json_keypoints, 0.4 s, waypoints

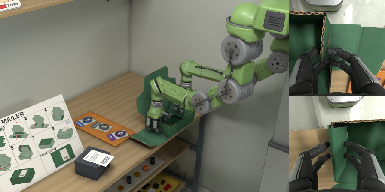R 492 -120 47, 2 1 -100, 4 100 1, 35, tips 19 -26 146, 18 26 147, -18 27 147, -18 -26 147. L 506 117 22, 0 6 -100, 1 100 6, 0, tips 19 -19 128, 18 -35 149, -18 -22 148, -18 -7 133. Base. Camera -438 1439 1091, 54 -70 -47, -78 -62 3
{"right": {"points": [489.5, -120.6, 166.6, 490.8, -147.4, 46.5, 493.2, -92.3, 46.8], "thumb": [18.6, -25.6, 146.3], "index": [18.4, 25.5, 146.5], "middle": [-18.4, 26.7, 147.0], "ring": [-18.4, -25.7, 146.6]}, "left": {"points": [506.0, 110.7, 141.4, 506.0, 127.3, 22.2, 505.8, 107.3, 21.1], "thumb": [19.2, -19.0, 128.4], "index": [18.4, -35.0, 148.5], "middle": [-18.4, -21.6, 147.7], "ring": [-18.4, -7.1, 133.3]}, "base": [0.0, 0.0, 0.000]}

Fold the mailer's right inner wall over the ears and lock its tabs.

{"right": {"points": [491.7, -118.0, 166.0, 492.2, -142.3, 45.8, 493.9, -92.0, 46.2], "thumb": [18.6, -21.6, 146.3], "index": [18.4, 25.1, 146.4], "middle": [-18.4, 24.7, 146.0], "ring": [-18.4, -21.2, 146.6]}, "left": {"points": [505.3, 108.8, 137.6, 505.0, 127.6, 18.7, 504.9, 107.7, 17.2], "thumb": [19.1, -29.4, 115.5], "index": [18.4, -18.3, 146.7], "middle": [-18.4, -3.8, 142.0], "ring": [-18.4, -18.5, 123.9]}, "base": [0.0, -0.1, 0.000]}
